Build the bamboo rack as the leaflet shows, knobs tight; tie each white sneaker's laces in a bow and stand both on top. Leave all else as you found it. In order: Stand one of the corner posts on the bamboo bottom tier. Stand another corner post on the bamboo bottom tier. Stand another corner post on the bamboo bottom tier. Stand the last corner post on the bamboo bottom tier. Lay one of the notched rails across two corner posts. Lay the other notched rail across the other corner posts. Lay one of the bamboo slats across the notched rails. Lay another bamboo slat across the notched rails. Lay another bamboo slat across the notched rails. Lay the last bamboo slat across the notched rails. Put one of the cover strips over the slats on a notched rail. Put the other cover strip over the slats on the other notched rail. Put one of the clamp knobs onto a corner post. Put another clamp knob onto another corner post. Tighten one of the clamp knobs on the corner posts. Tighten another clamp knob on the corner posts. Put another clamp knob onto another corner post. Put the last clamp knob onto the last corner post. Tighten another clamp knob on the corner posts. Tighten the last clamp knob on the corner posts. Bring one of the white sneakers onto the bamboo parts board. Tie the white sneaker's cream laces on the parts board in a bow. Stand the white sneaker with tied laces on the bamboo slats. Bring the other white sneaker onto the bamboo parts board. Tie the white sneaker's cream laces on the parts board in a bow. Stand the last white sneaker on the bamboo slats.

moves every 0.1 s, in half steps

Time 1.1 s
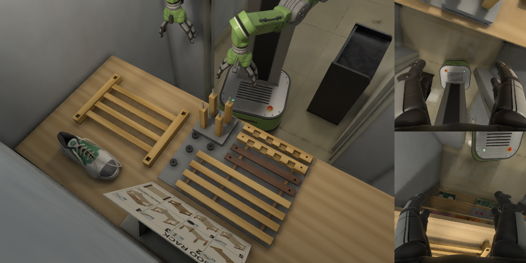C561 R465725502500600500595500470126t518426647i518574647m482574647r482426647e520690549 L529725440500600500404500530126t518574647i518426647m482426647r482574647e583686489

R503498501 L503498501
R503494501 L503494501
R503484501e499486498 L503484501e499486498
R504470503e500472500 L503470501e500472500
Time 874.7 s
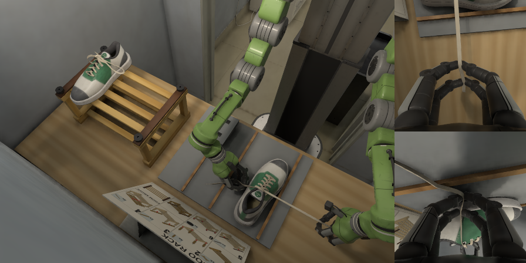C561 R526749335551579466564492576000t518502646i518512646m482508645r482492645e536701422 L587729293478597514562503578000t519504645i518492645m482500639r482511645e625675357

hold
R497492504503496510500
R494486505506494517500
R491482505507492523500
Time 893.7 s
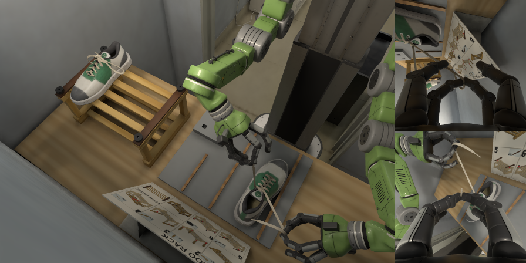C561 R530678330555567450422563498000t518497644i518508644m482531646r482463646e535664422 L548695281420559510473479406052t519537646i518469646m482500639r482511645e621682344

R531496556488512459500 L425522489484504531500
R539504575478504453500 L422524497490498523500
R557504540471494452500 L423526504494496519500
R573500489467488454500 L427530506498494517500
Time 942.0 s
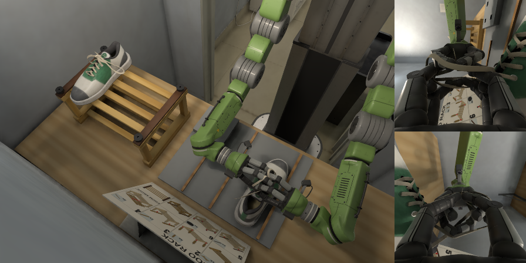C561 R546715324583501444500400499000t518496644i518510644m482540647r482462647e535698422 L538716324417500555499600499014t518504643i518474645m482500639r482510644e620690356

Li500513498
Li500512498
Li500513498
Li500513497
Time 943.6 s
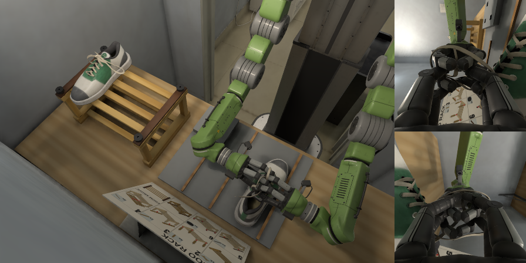C561 R547716324583500444500400499000t518496644i518510644m482510643r482474648e535698422 L538716324417500555499600499000t518502643i518491645m482500639r482511645e620690356

Rm500488496
hold
hold
hold
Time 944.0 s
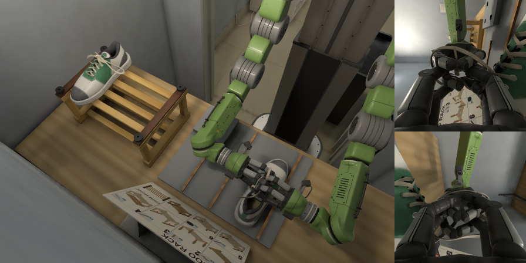C561 R546716324583500444500400499000t518496644i518510644m482500640r482474648e535698421 L538716324417500555499600499000t518502643i518491645m482500639r482511645e619690356

hold
hold
hold
Rr500512499
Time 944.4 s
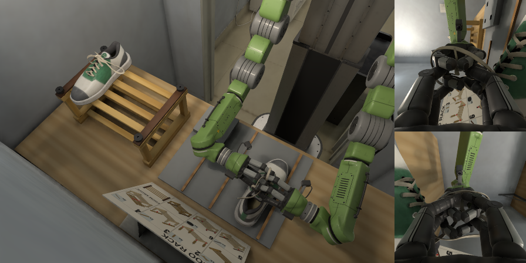C561 R546716324583500444500400499000t518496644i518510644m482499639r482475647e535698422 L538716324417500555499600499000t518502643i518491645m482500639r482511645e619690356

Rr500515497
Rr500515496
Rr500514495
Rr500512496
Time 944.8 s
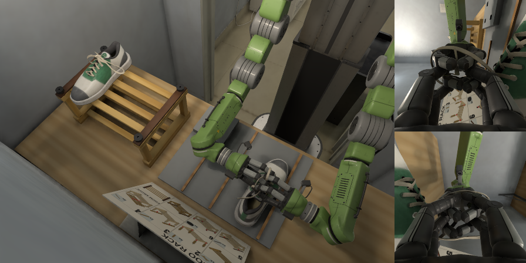C561 R546716324583500444500400499000t518496644i518510644m482500640r482489645e535698422 L538716324417500555499600499000t518502643i518491645m482500639r482511645e619690356

Rr500511497
hold
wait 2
R497500504 L503500501
R496502505498500501500 L506502499502500499500
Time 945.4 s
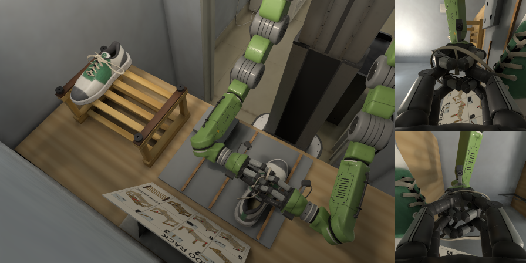C561 R546716324583500444500400499000t518496644i518510644m482502640r482491645e535698422 L538716324417500555499600499000t518502643i518491645m482500639r482511645e619690356

R494502505 L510502497
R493502508 L510502497
R493504508 L508504498
R495504507 L508504498
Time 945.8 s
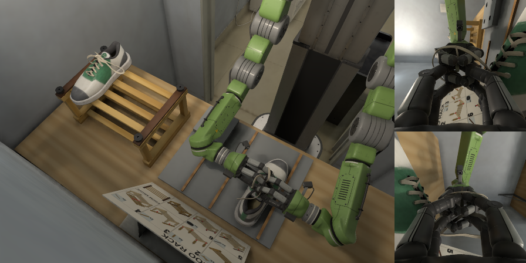C561 R545717325583500444500400500000t518496644i518510644m482502640r482491645e535698422 L540717323417500555499600500000t518502643i518491645m482500639r482511645e620689355

R496502505
hold
hold
hold
Lm500495504r500498502
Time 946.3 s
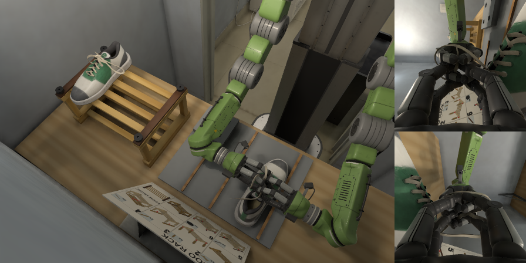C561 R544718325583500444500400500000t518496644i518510644m482502640r482491645e534698422 L540718322417499555499600500000t518502643i518491645m482500639r482511645e620689354

hold
Lm500495504
Lm500496504
Lm500497504
Lm500498503
Lm500499501
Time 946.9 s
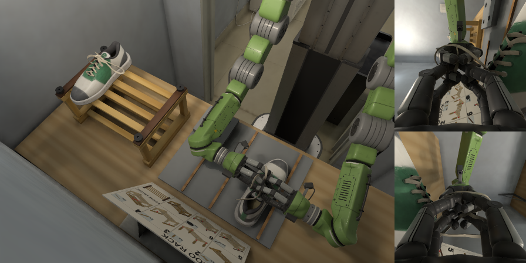C561 R544718325583500444500400500000t518496644i518510644m482502640r482491645e534698422 L540718322417499555499600500000t518502643i518491645m482492647r482510647e620689354

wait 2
R497498504501500502500 L504500500499500498500
R497496506502500504500 L506500499498500496500
R495496507502500504500 L508500498497500495500
R495498507502500504500 L508502498497500495500
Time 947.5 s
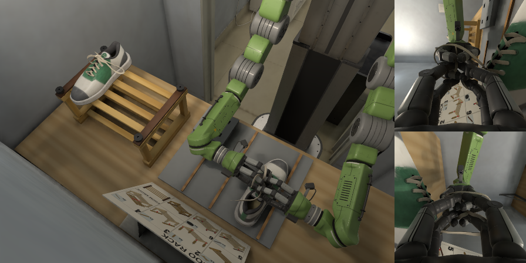C561 R543717326583502444502400499000t518496644i518510644m482502640r482491645e534698422 L541718322417502555501600499000t518502643i518491645m482492647r482509647e620689354

R494496505502500504500 L508502498497500495500
R494496505502500504500 L506500499
L504500500
R499498503501500502500
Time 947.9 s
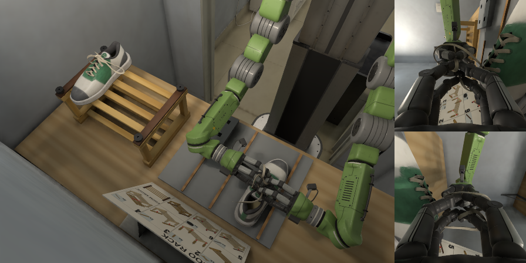C561 R542717326583505444504400497000t518496644i518510644m482502640r482491645e534697423 L542718321417505555504600498000t518502643i518491645m482492647r482509647e621689354

L501498502497500499500
L502498504
hold
Lm500498500
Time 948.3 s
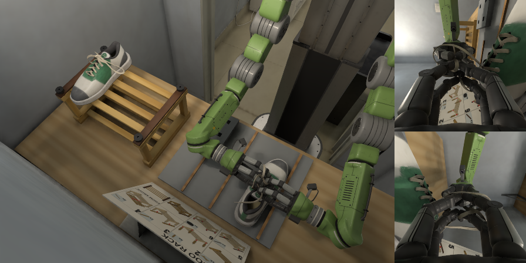C561 R542717326583505444504400497000t518496644i518510644m482502640r482491645e534697423 L543718321417505555504600496000t518502643i518491645m482492647r482509647e621689355

hold
hold
hold
hold
L501498502
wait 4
Lm500511494r500489494
hold
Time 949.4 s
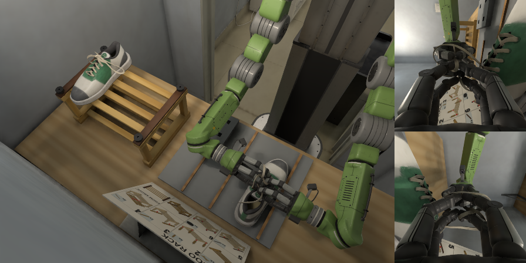C561 R542717326583505444504400497000t518496644i518510644m482502640r482491645e534697423 L543718321417505555504600497000t518502643i518491645m482492646r482508646e621689354

Lm500510494r500491494
Lm500510494r500491494
Lr500491494
Lm500509494
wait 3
L499498503
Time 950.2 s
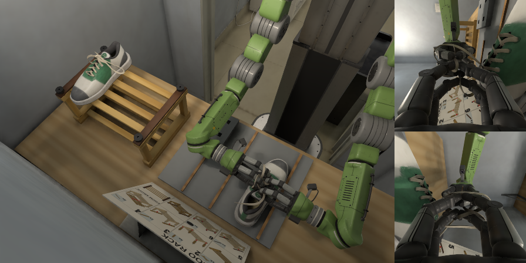C561 R542717326583505444504400497000t518496644i518510644m482502640r482491645e534697423 L543718321417505555504600497000t518502643i518491645m482494642r482505642e621689354

L497496506
L495496507
L497496506
L497496504
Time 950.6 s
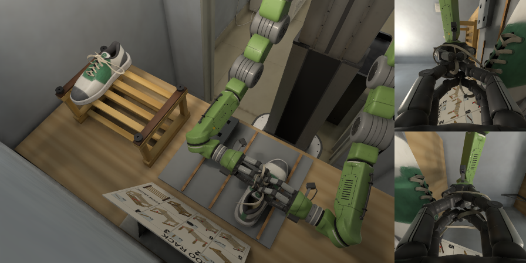C561 R542717326583505444504400497000t518496644i518510644m482502640r482491645e534697423 L542718322417506555504600496000t518502643i518491645m482494642r482505642e621689355

hold
hold
hold
Lm500493504r500506504
hold
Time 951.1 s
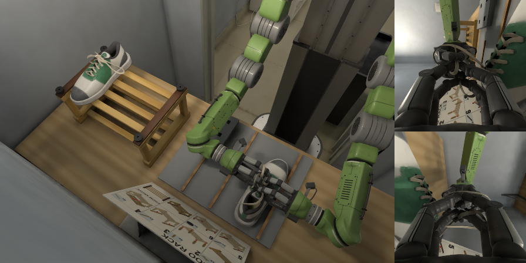C561 R542717326583505444504400497000t518496644i518510644m482502640r482491645e534697423 L541718322417505555504600497000t518502643i518491645m482492644r482507644e621689355

hold
hold
hold
hold
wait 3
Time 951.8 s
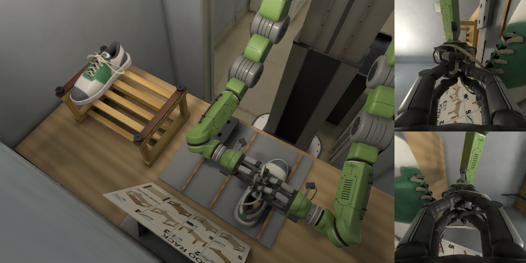C561 R542717326583505444504400497000t518496644i518510644m482502640r482491645e534697423 L541718322417505555504600497000t518502643i518491645m482488646r482511646e621689355

L504500500
L506500499
L508500498
L508500498
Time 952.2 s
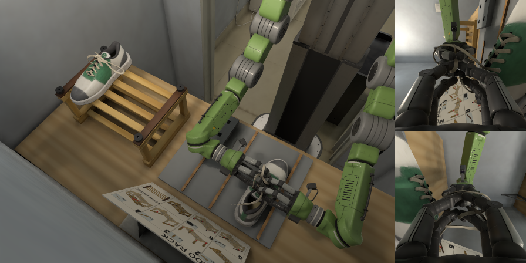C561 R542717326583505444504400497000t518496644i518510644m482502640r482491645e534697423 L542718321417505555504600497000t518502643i518491645m482488646r482511646e621689355

L506502499
L506502499
hold
L503498501
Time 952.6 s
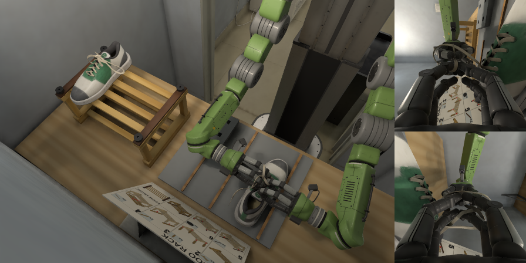C561 R542717326583505444504400497000t518496644i518510644m482502640r482491645e534697423 L543719320417505555504600497000t518502643i518491645m482488646r482511646e621689354

hold
hold
hold
hold
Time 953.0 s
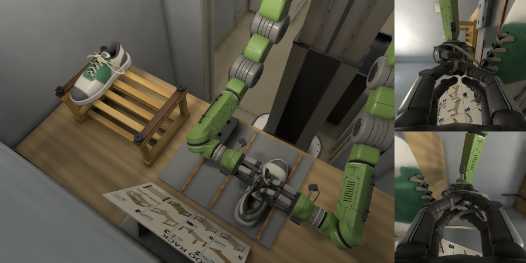C561 R542717326583505444504400497000t518496644i518510644m482502640r482491645e534697423 L543719320417505555504600497000t518502643i518491645m482488646r482511646e621689354

hold
hold
hold
hold
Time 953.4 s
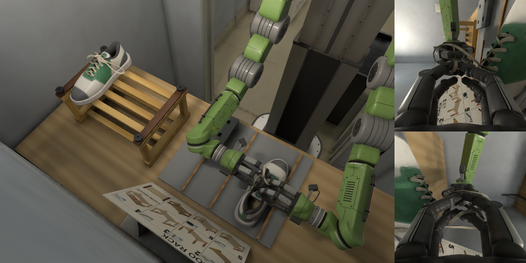C561 R542717326583505444504400497000t518496644i518510644m482502640r482491645e534697423 L543719320417505555504600497000t518502643i518491645m482488646r482511646e621689354

hold
hold
hold
hold
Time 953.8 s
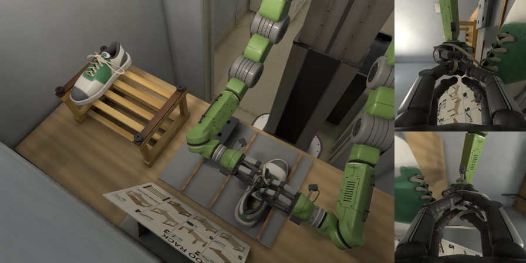C561 R542717326583505444504400497000t518496644i518510644m482502640r482491645e534697423 L543719320417505555504600497000t518502643i518491645m482488646r482511646e621689354

hold
hold
hold
hold
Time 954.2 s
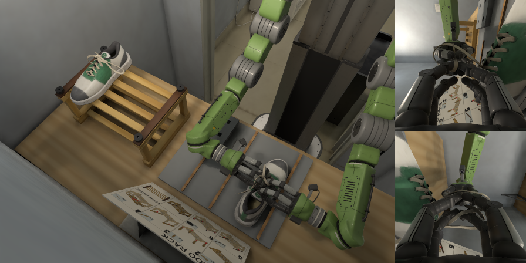C561 R542717326583505444504400497000t518496644i518510644m482502640r482491645e534697423 L543719320417505555504600497000t518502643i518491645m482488646r482511646e621689354

hold
hold
hold
hold
